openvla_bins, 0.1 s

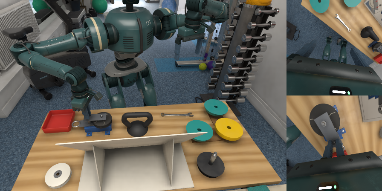R -255 89 783, 1 78 62, -13 62 -77, 12. L 201 -189 776, 0 78 63, -87 31 -38, 110. Base. Camera 655, 0 -77 -63

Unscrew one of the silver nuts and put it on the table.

128 128 128 128 94 101 0 128 128 128 128 128 128 255 128 128 128
